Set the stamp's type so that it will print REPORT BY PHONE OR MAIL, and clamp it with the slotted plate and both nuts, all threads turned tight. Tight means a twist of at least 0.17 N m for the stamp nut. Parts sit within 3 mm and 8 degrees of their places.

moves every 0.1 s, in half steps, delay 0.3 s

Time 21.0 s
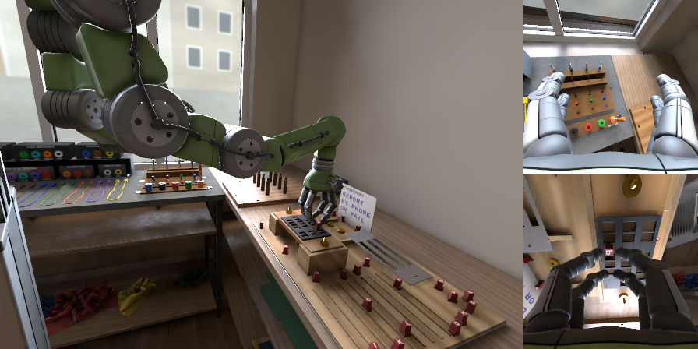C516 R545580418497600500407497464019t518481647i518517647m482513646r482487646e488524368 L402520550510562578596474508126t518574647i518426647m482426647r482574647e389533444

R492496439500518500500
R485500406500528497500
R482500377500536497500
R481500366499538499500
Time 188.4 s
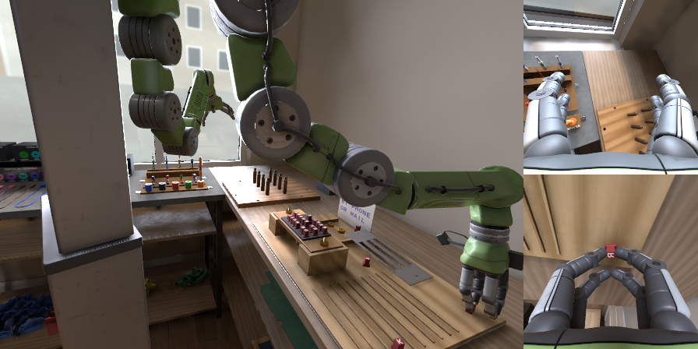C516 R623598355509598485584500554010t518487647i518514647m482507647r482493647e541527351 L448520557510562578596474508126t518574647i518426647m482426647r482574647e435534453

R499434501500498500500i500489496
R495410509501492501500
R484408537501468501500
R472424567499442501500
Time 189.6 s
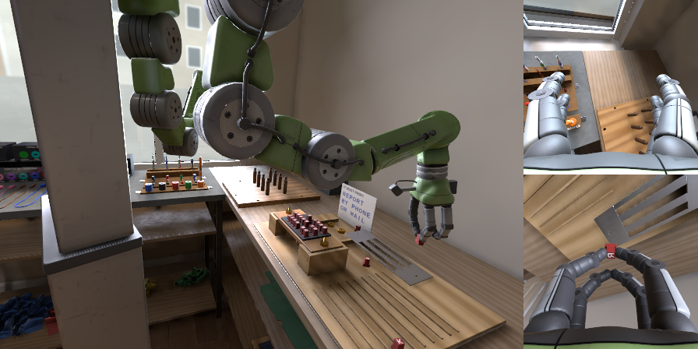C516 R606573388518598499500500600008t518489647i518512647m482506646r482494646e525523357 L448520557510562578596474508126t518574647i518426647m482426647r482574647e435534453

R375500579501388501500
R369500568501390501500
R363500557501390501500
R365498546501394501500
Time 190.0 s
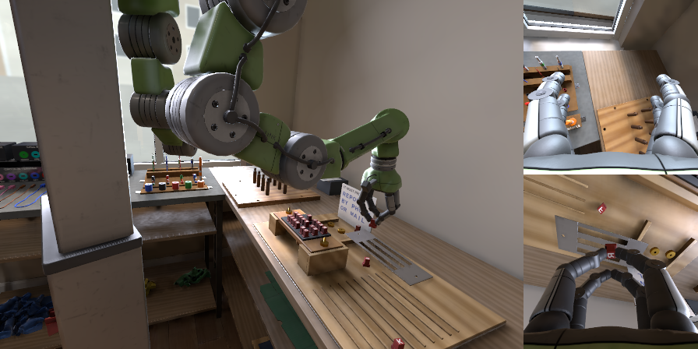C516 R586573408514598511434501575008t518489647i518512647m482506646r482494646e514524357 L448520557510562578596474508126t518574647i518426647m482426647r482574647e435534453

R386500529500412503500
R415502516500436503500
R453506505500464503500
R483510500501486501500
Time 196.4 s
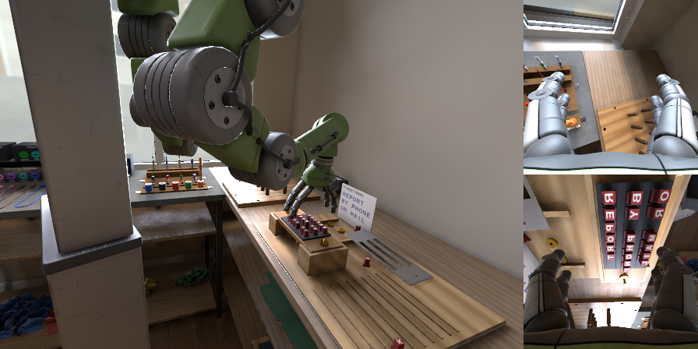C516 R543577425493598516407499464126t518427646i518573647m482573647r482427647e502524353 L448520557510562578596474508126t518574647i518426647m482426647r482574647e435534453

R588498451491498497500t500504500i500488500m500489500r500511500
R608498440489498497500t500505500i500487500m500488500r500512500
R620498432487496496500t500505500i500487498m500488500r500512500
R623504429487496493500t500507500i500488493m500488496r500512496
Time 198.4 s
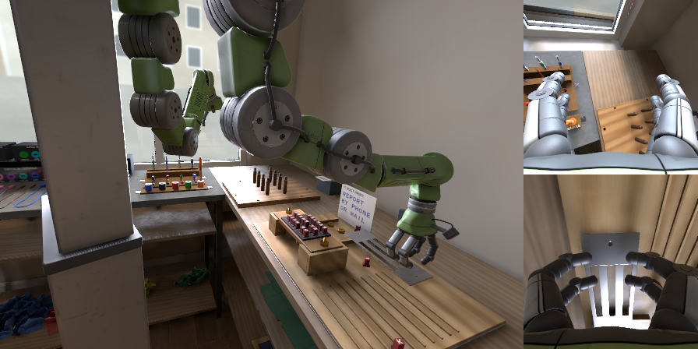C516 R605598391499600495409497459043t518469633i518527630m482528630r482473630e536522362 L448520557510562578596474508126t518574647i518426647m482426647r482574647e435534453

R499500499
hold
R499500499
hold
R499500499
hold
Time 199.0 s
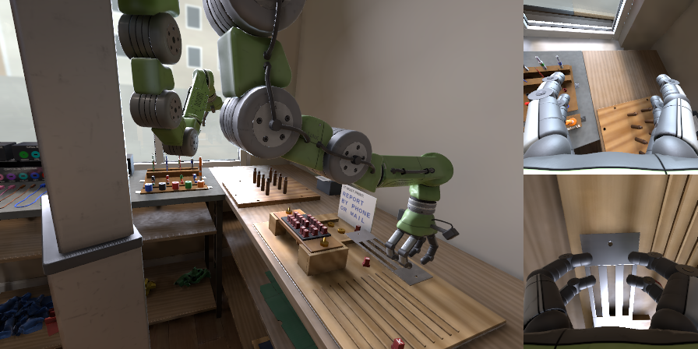C516 R605598391499600495409497459045t518469631i518530631m482530630r482470630e536522362 L448520557510562578596474508126t518574647i518426647m482426647r482574647e435534453

R499500499
hold
R500502497
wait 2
R499500499
hold
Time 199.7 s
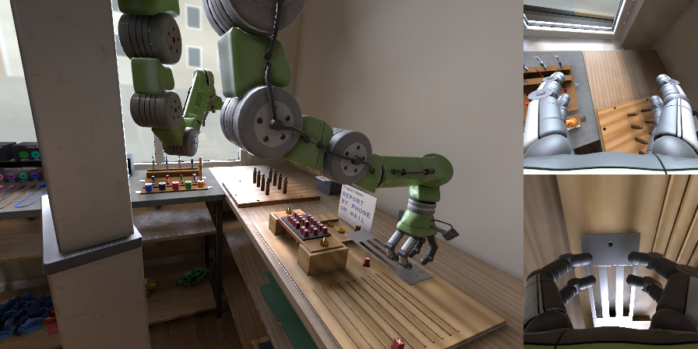C516 R605599391499600494409497459045t518469631i518530631m482530630r482470630e536522362 L448520557510562578596474508126t518574647i518426647m482426647r482574647e435534453

R499502499
hold
hold
R499500499
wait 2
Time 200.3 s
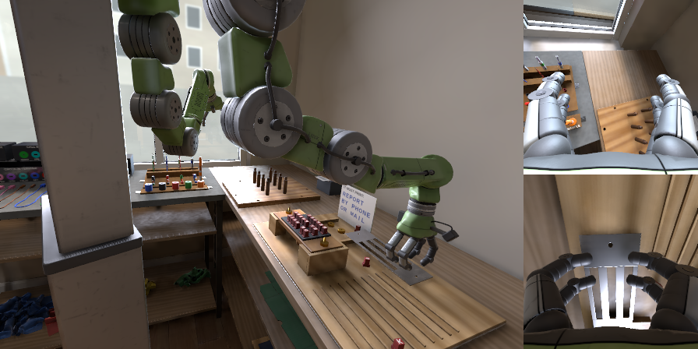C516 R605599391499600494409497459045t518469631i518530631m482530630r482470630e536522362 L448520557510562578596474508126t518574647i518426647m482426647r482574647e435534453

R499500499
hold
R499500499
R499500499
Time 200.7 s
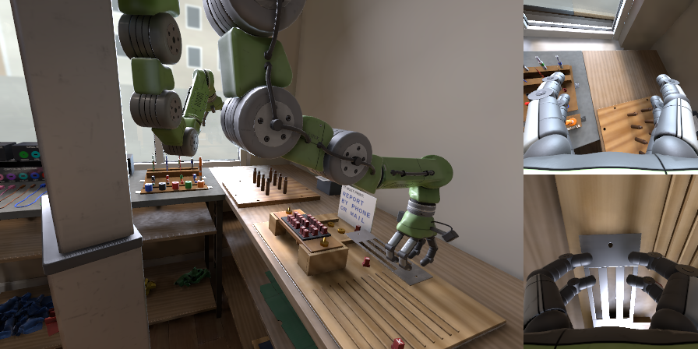C516 R605600391499600495409497459045t518469631i518530631m482530630r482470630e536522362 L448520557510562578596474508126t518574647i518426647m482426647r482574647e435534453

hold
R499500499
hold
R499500499
hold
R499500499
hold
R500500497
hold
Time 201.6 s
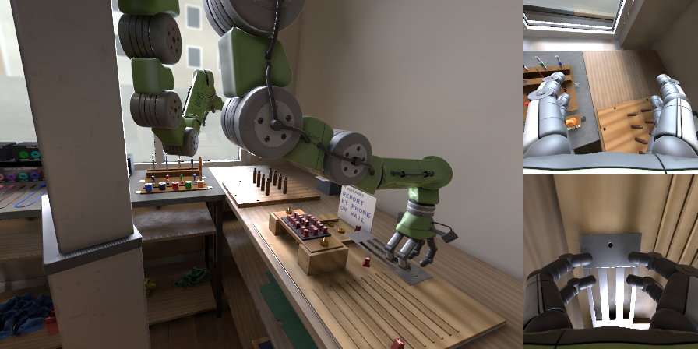C516 R605600391499600495409497459045t518469631i518530631m482530630r482470630e536522362 L448520557510562578596474508126t518574647i518426647m482426647r482574647e435534453

R499500499
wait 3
R497506497501500496500
R496512496503500494500
R496514496501500496500
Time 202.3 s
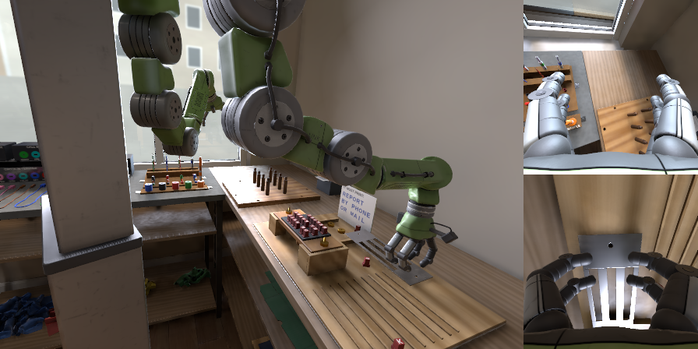C516 R605600391499600495409497459045t518469631i518530631m482530630r482470630e537522362 L448520557510562578596474508126t518574647i518426647m482426647r482574647e435534453

R499512499
R499512499
R499508499
hold
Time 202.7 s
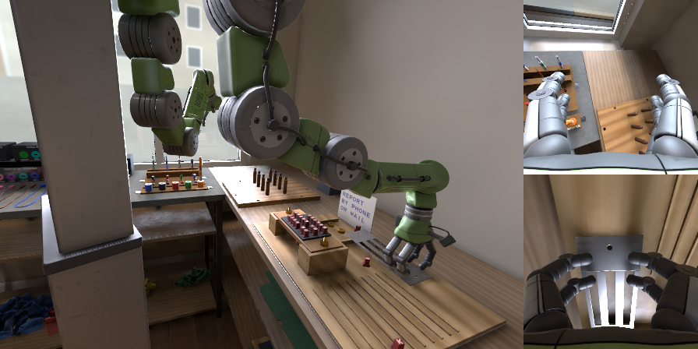C516 R605603391502600495409500459045t518469631i518530631m482530630r482470630e535524361 L448520557510562578596474508126t518574647i518426647m482426647r482574647e435534453

hold
R499500499501498499500t500505500i500497500m500498501r500502500
R499502499t500510500i500492500m500492501r500508500
Rt500513500i500488500m500489501r500512500
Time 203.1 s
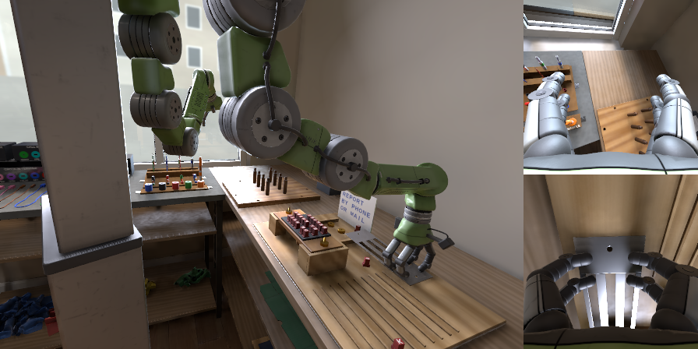C516 R604604391502600495409500459045t518469631i518530631m482530630r482470630e535525362 L448520557510562578596474508126t518574647i518426647m482426647r482574647e435534453

Ri500489500m500495500r500499500
R497504497500502500500t500496499i500499499m500496498r500503498
Rt500494498i500501498m500494496r500506497
Rt500495499m500495498
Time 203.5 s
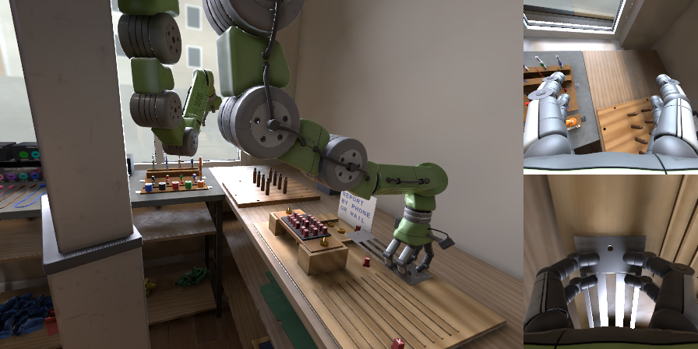C516 R605604391503600496409501459025t518481631i518521631m482527632r482473631e535525361 L448520557510562578596474508126t518574647i518426647m482426647r482574647e435534453

hold
R499500499r500506499
R499498499
hold
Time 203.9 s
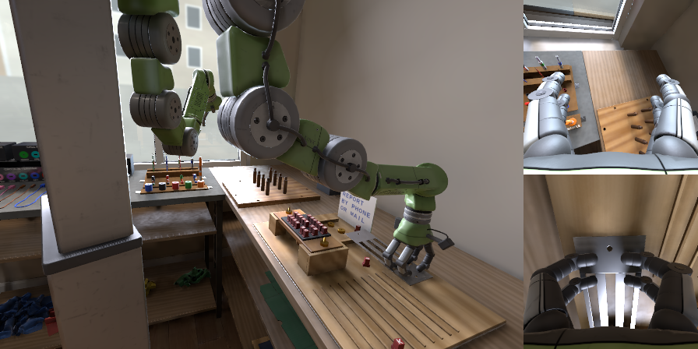C516 R604604391503600496409501459029t518476630i518521629m482526630r482472630e534525361 L448520557510562578596474508126t518574647i518426647m482426647r482574647e435534453

R499498499
R499496499
R500494497
Ri500499500m500494498r500506498
R499496499t500501499i500498499m500493497r500507497
R499496499m500492497r500508497
Rt500502499i500497499m500491497r500509497
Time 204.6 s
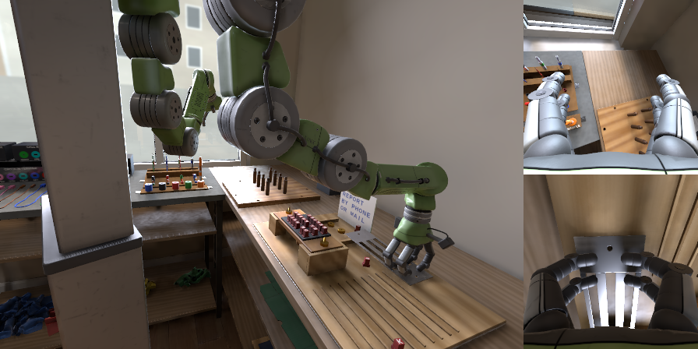C516 R604604391502600496409501459029t518476630i518521629m482526631r482473631e534525361 L448520557510562578596474508126t518574647i518426647m482426647r482574647e435534453

R499496499i500497499m500490496r500510496
R499496499t500502500i500497499m500489496r500511496
Rt500502499i500497499m500488495r500512495
Rt500502499r500513495
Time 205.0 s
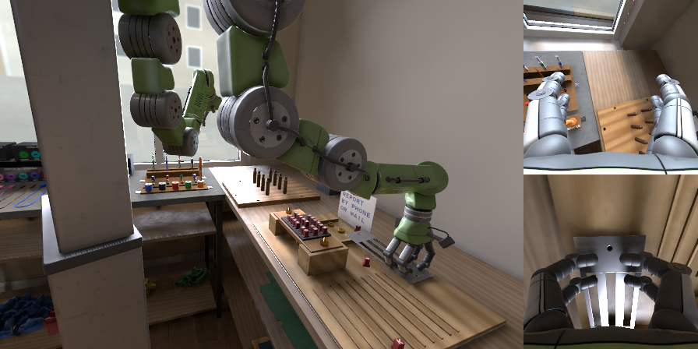C516 R604603391503600496409501459026t518477629i518519628m482526631r482473631e534525361 L448520557510562578596474508126t518574647i518426647m482426647r482574647e435534453

Rt500502499i500497499m500487494r500514494
Ri500497499m500486494
Rt500502499i500497498m500485493r500515493
Rm500484493r500516493
Rt500502500i500498499m500483493r500517493
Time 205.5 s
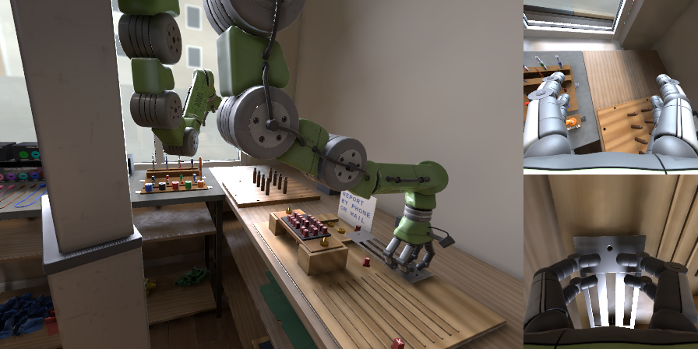C516 R604603391503600496409501459019t518480628i518515627m482526631r482473631e534525361 L448520557510562578596474508126t518574647i518426647m482426647r482574647e435534453

Rt500502500i500498499m500482492r500518492
Ri500498499m500482491
Rt500502499i500497499m500481491r500519491
Rm500480490r500520490
Rt500502499i500497499m500479490r500521490
Rm500479489r500522489
Ri500498499m500478489
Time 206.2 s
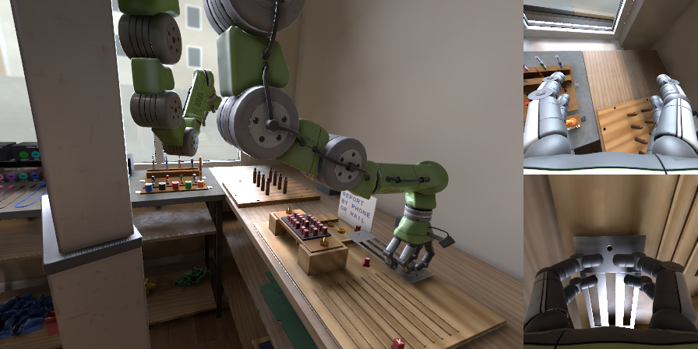C516 R604603391503600496409501459010t518484627i518510624m482526631r482473631e534525361 L448520557510562578596474508126t518574647i518426647m482426647r482574647e435534453

Rt500501499i500498499m500477488r500523488
Rt500502499i500498499m500476488r500524488
Ri500498499m500476487r500525487
Ri500498499m500475487
Rm500475486
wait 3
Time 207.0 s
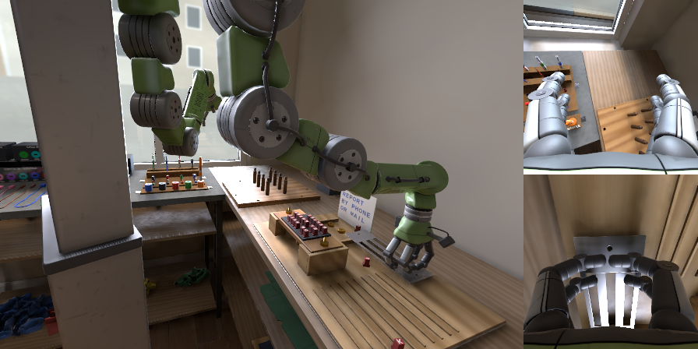C516 R604603391503600496409501459001t518487625i518505622m482526631r482473631e534525361 L448520557510562578596474508126t518574647i518426647m482426647r482574647e435534453

hold
R500498497507500504500
R500498497516500507500
R501500496521500509500
R500500494521500509500
R500496497521500509500
R500494497520500508500e512492487 Le501502501
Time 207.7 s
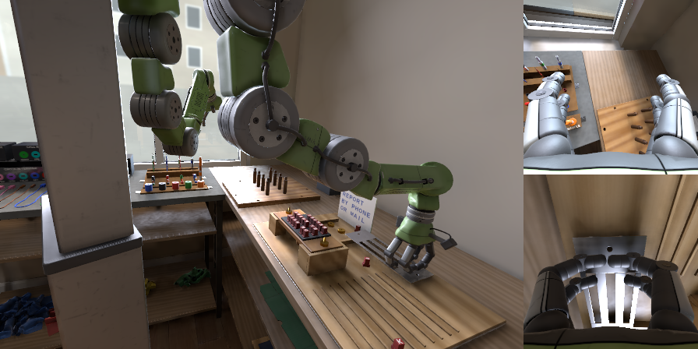C516 R604603391500600501409501459001t518488625i518504622m482526631r482473631e535525360 L448520557510562578596474508126t518574647i518426647m482426647r482574647e435534453

R500492497514500505500
R500490497
hold
hold
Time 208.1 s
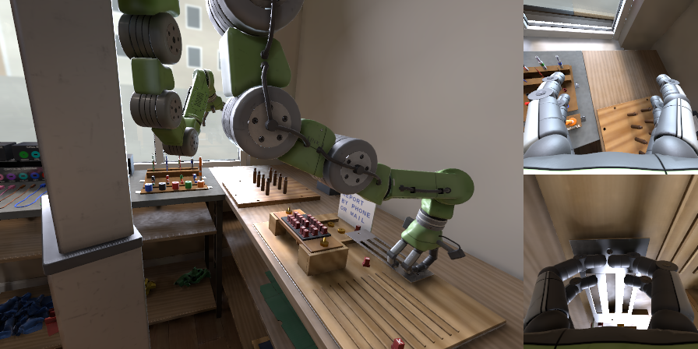C516 R604603391493598516409500459001t518488625i518504622m482526631r482473631e537524357 L448520557510562578596474508126t518574647i518426647m482426647r482574647e435534453

hold
R494482497
R491462497
R490434496500498500500
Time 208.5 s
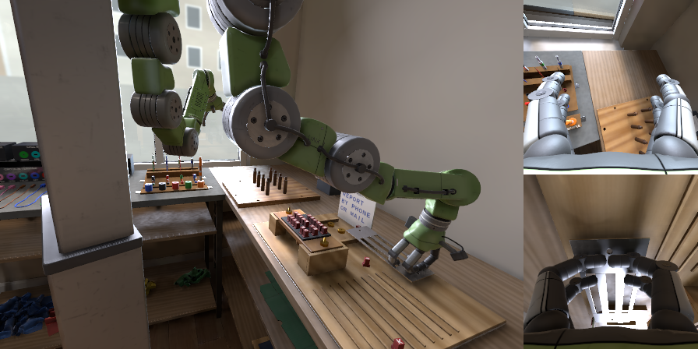C516 R605602391492598519409501459001t518488625i518504622m482526631r482473631e537524356 L448520557510562578596474508126t518574647i518426647m482426647r482574647e435534453

R489414497500490500500
R490420510500470500500
R492442523499450501500
R494468536499434501500
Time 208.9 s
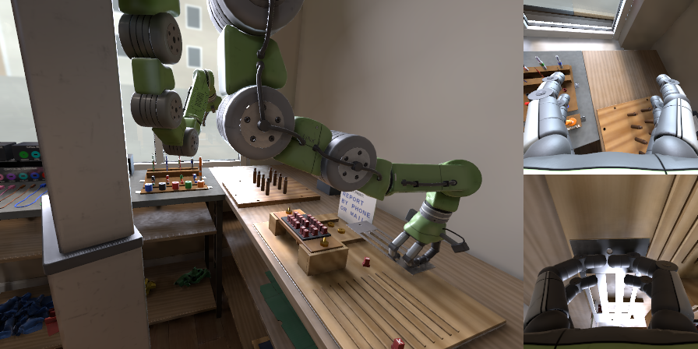C516 R603595390493598518409501459001t518488625i518504622m482526631r482473631e535522356 L448520557510562578596474508126t518574647i518426647m482426647r482574647e435534453

R492486543500426500500
R486496547499424499500
R479496551499424499500
R467496555501424499500
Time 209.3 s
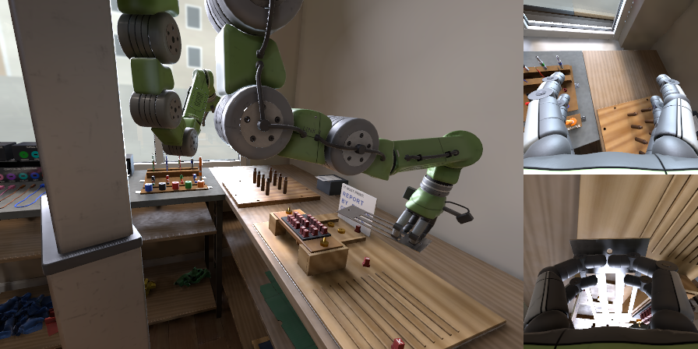C516 R602582395487598514427501431001t518488625i518504622m482526631r482473631e537516359 L448520557510562578596474508126t518574647i518426647m482426647r482574647e435534453

R462496555501426499500e495498537
R452496556501426499500e485508536 Le503500500
R446496556501426499500
R439496555501424499500
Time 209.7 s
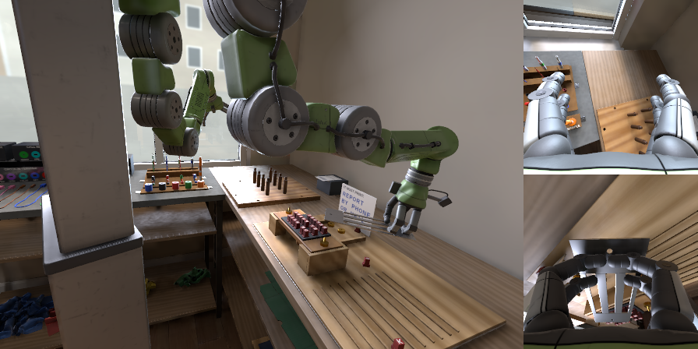C516 R597582406483598504476500403001t518488625i518504622m482526631r482473631e540511367 L448520557510562578596474508126t518574647i518426647m482426647r482574647e435534453

R432500551501424499500
R425496550501424499500
R418496546501424499500e454508517
R415496540503426500500e451512511
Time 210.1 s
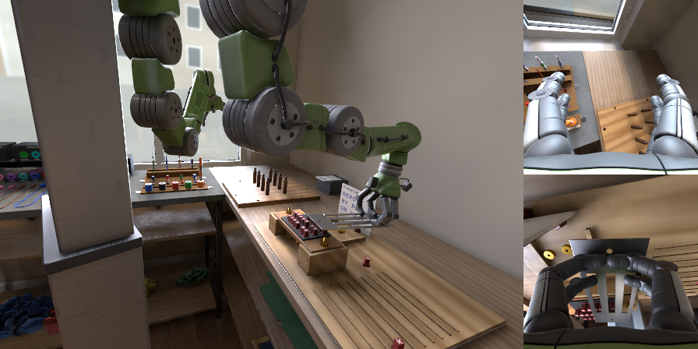C516 R586581418485599495532500405001t518488625i518504622m482526631r482473631e535511374 L448520557510562578596474508126t518574647i518426647m482426647r482574647e435534453

R410498536501426501500
R406496529501424501500
R404498522503424500500
R401498516503426500500
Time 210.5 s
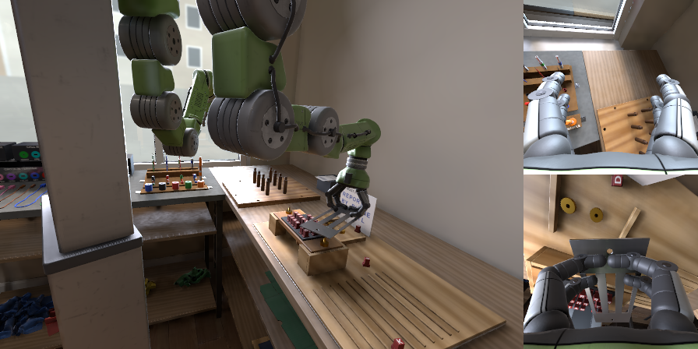C516 R569581428491599489578500437001t518488625i518504622m482526631r482473631e524513376 L448520557510562578596474508126t518574647i518426647m482426647r482574647e435535453

R400498509501426501500
R407496502501430501500
R416498498501438501500e461506474
R446498496501458501500
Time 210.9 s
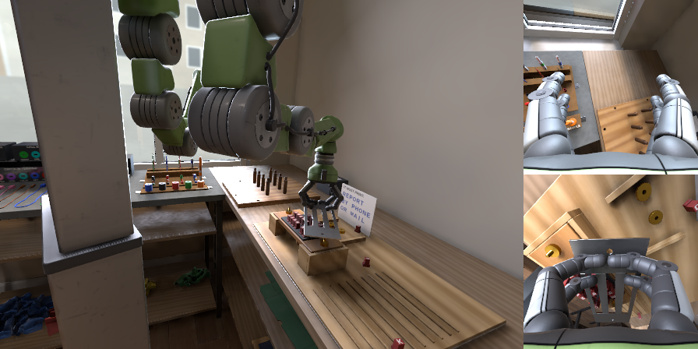C516 R549581434499599487599500490001t518488625i518504622m482526631r482473631e512513374 L448520557510562578596474508126t518574647i518426647m482426647r482574647e435534453

R474498495499480501500
hold
R499500499
R500502497
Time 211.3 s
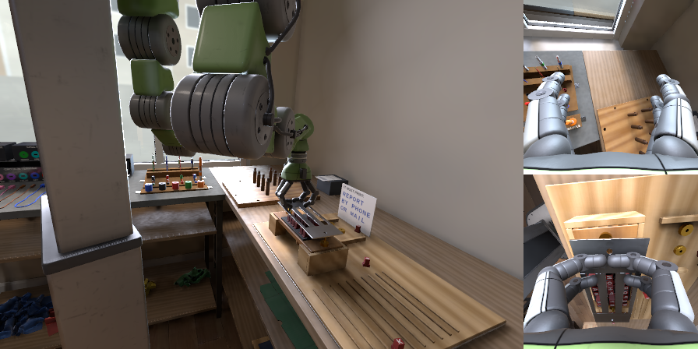C516 R532581434505599489594499534001t518488625i518504622m482526631r482473631e504514368 L448520557510562578596474508126t518574647i518426647m482426647r482574647e435535453

R500504497
hold
R500500497
R500500497
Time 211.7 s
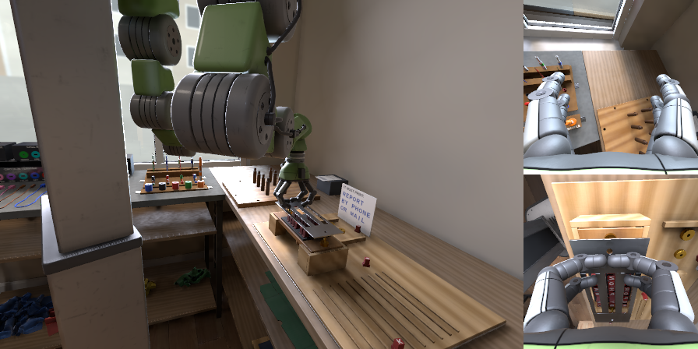C516 R531581434504599489593500536001t518488625i518504622m482526631r482473631e503514368 L448520557510562578596474508126t518574647i518426647m482426647r482574647e435535453

hold
hold
hold
hold
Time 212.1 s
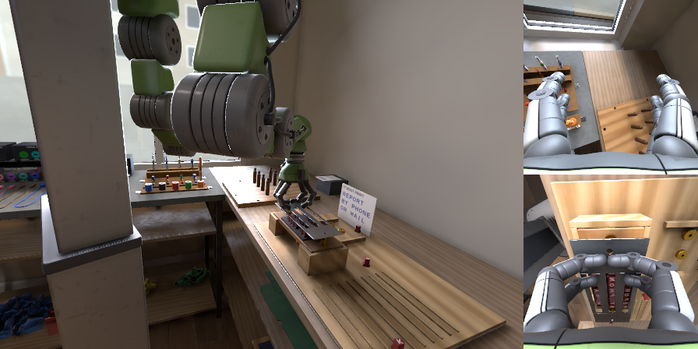C516 R531582434504599489593500536001t518488625i518504622m482526631r482473631e503514368 L448520557510562578596474508126t518574647i518426647m482426647r482574647e435535453

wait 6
R501500499
R500502500
R500504500
R500504497
hold
R500502497
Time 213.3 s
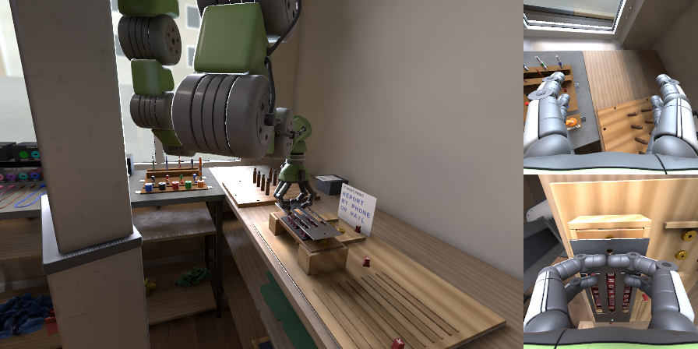C516 R531582435504599489593500536001t518488625i518504622m482526631r482473631e504514368 L448520557510562578596474508126t518574647i518426647m482426647r482574647e435535453

R500504497
R500506497
R500506497503500500500
R500506497506500500500
